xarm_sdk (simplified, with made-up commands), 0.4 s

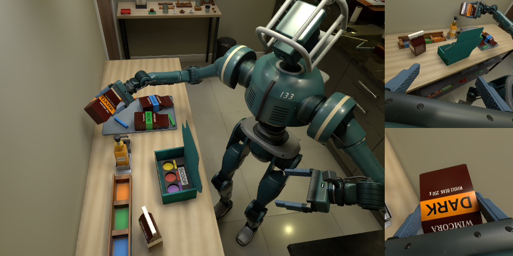R 517 -560 234, 92 -14 -36, 25 -51 82, 95. L 356 242 351, 29 -81 -51, -94 -34 0, 110. Base. Camera 850 321 997, -50 -49 -72, -73 68 5
right.set_servo_cartesian([516.5, -560.3, 234.3, 113.9, -25.9, 70.2])
right.set_gripper_position(734)
left.set_servo_cartesian([356.0, 242.5, 350.9, 179.8, -59.4, -70.0])
left.set_gripper_position(850)
base.move(0.0, 0.0, 0.0)

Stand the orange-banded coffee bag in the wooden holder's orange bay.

right.set_servo_cartesian([569.6, -485.8, 259.6, 116.5, -12.3, 79.7])
right.set_gripper_position(705)
left.set_servo_cartesian([355.9, 242.8, 350.9, 179.8, -59.5, -70.1])
